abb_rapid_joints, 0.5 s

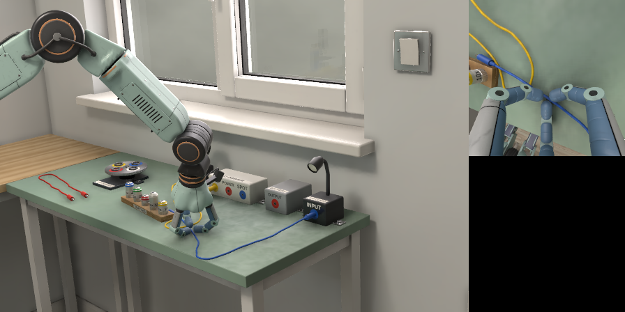R joints 26 46 86 -146 -47 -123, 515 -168 2, 12 33 -94, -29 -89 -35, 11, tips 0 -15 132, 12 6 131, -12 6 131. Torso joints 248. Base. Camera -295 -1435 601, 58 77 -27, 79 -61 -6
MoveAbsJ [25.8,45.9,86.4,-145.6,-47.1,-122.9], vmax, fine, tool0;
g_MoveTo 11.2;
Set_thumb [0.0,-14.5,132.2];
Set_index [11.6,6.3,131.4];
Set_middle [-11.5,5.9,131.3];
Set_torso [247.6];
Set_base [0.0,0.0,0.0];

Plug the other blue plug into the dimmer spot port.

MoveAbsJ [25.8,46.1,86.3,-145.5,-47.0,-122.9], vmax, fine, tool0;
g_MoveTo 0.0;
Set_thumb [0.0,-4.9,132.3];
Set_index [5.9,3.3,132.7];
Set_middle [-5.3,3.6,132.6];
